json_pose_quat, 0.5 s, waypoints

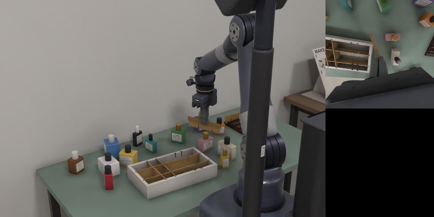R 448 -79 165, 0 -1 -100, 37 -93 1, 2. Base. Camera -799 908 899, 77 -49 -39, -55 -84 -2
{"arm": {"position": [0.448, -0.079, 0.165], "rotation": [0.003, 0.982, 0.191, -0.001], "gripper": 0.002}, "base": [0.000, 0.000, 0.000]}

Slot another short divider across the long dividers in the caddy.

{"arm": {"position": [0.403, 0.035, 0.130], "rotation": [0.002, 1.000, -0.008, -0.004], "gripper": 0.000}, "base": [0.001, 0.000, 0.001]}
